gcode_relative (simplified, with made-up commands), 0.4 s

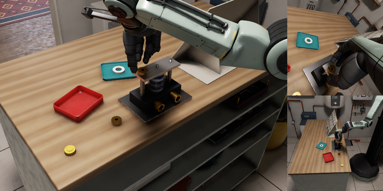R 635 101 176, 0 0 -100, 24 -97 0, 37, tips 20 28 148, 31 84 150, 8 84 150, -13 48 80. Camera 208 685 628, 45 -64 -62, -81 -58 2

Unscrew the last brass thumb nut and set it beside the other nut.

G91 G1 X-2.7 Y-14.5 Z-5.1 A0.0 B0.0 C-6.3 S37.0
